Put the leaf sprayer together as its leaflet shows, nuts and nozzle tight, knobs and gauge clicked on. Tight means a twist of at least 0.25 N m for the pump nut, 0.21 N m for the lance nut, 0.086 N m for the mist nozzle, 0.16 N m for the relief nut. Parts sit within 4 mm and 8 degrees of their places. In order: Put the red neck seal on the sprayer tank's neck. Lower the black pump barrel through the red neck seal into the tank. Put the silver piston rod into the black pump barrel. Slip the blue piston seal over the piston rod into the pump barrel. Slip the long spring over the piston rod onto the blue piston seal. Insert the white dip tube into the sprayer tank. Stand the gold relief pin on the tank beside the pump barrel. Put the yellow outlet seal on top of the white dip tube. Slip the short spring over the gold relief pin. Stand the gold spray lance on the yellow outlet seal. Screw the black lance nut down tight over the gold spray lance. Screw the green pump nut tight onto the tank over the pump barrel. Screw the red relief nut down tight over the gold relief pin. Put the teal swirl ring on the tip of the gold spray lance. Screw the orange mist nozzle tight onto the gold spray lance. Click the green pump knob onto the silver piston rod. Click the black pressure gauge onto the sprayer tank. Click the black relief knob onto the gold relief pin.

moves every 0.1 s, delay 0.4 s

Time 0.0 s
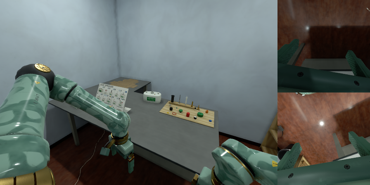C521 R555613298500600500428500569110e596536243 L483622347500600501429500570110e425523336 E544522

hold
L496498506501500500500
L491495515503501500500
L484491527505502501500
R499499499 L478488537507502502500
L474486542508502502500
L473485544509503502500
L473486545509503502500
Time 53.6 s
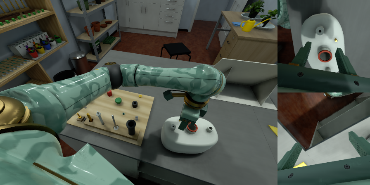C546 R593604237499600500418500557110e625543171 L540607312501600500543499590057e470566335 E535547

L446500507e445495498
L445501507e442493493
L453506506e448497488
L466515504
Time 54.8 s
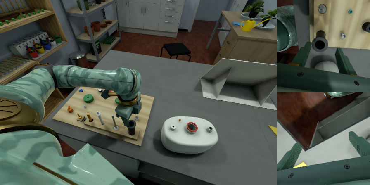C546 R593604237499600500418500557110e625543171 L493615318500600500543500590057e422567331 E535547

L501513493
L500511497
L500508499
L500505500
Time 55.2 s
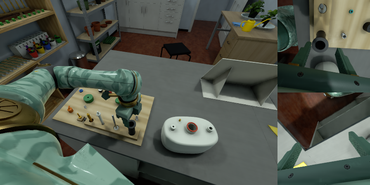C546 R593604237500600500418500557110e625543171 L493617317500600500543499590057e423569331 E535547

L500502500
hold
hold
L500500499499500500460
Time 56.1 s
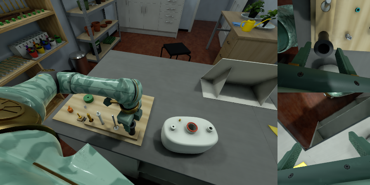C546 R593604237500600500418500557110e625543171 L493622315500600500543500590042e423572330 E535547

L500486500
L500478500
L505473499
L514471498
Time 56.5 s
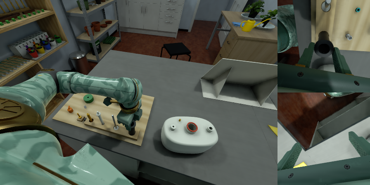C546 R593604237500600500418500557110e625543171 L493620315500600500543500590042e423571330 E535547

L526469498
L537468497501500501500
L543468496
L545467496e554479511
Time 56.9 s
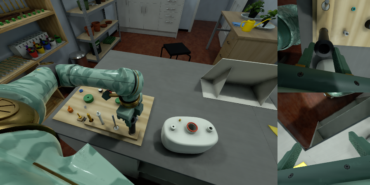C546 R593604237500600500418500557110e625543171 L496610315501600500543500590042e427565335 E535547

L544468496e550480505
L546469496
L548473495
L551480495
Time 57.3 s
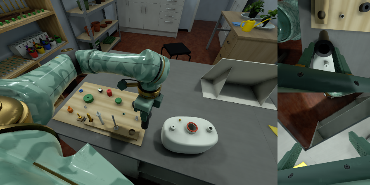C546 R593604237500600500418500557110e625543172 L514596314499600500543500590042e449556341 E535547

L553484495e549489488
L552485495e547492484
L547493495e542498482
L537508496e530510484
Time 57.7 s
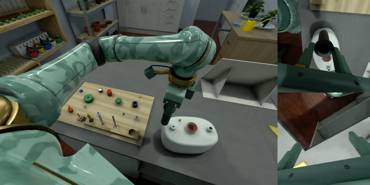C546 R593604237500600500418500557110e625543172 L535584312499600500543501590042e472546340 E535547

L524518498e518518488
L510519500
L502514500
hold
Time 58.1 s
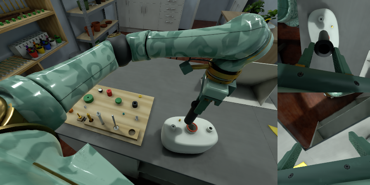C546 R593604237500600500418500557110e625543172 L555582310499600500543501590042e490545333 E535547

L499501500
hold
hold
L500504499
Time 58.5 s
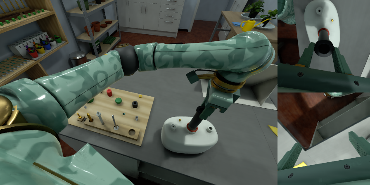C546 R593604237500600500418500557110e625543171 L558588309500600500543500590042e492550331 E535547

L500507498
L500508498
L500508499
L500505500
hold
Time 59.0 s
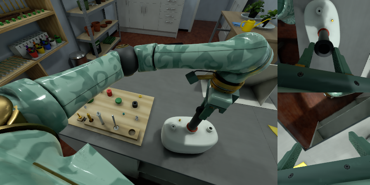C546 R593604237500600500418500557110e625543171 L558589309500600500543500590042e491551331 E535547

hold
L499508500
L499516499
L500523500
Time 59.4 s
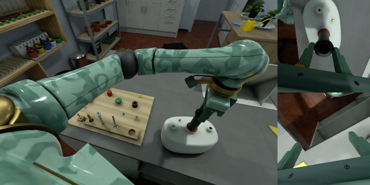C546 R593604237500600500418500557110e625543172 L558592309500600500543500590042e491553331 E535547

L500527499e497525494
L500530499e496529492
L500532500
L500528500
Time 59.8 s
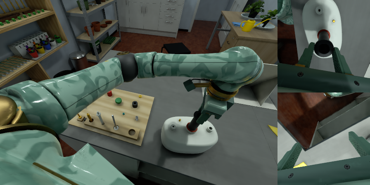C546 R593604237499600500418500557110e625543171 L558599309500600500543500590042e491558330 E535547

L500522499500500499500
L499515499
L499509500
hold
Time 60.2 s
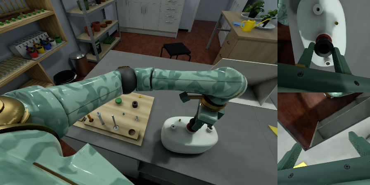C546 R593604237499600500418500557110e625543171 L558611309499600500543500590042e490569326 E535547

L500500500
hold
hold
hold
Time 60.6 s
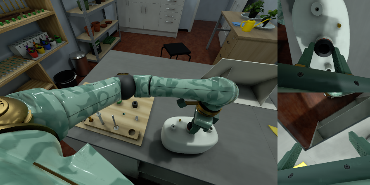C546 R593604237500600500418500557110e625543171 L558616309500600500543500590042e489572325 E535547

L500500499500500500510
hold
hold
hold
L499498500
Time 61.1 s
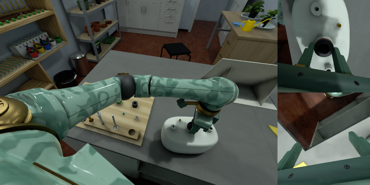C546 R593604237500600500418500557110e625543171 L558616309500600500543500590043e489572325 E535547

L499496500
L500493500
L500490500
L496486500
L491482501
